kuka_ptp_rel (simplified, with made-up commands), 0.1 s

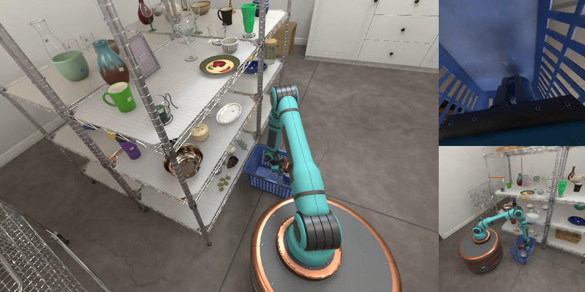R joints 60 66 107 -49 26 166, 315 -585 94, -38 -1 -92, 4 -100 -1, 13. Camera 159 390 1450, 39 -57 -73, -88 -46 -11

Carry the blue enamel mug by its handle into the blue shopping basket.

PTP_REL {A1 0.00, A2 0.81, A3 -0.57, A4 -0.38, A5 -0.16, A6 0.42}
GRIP(0.3)
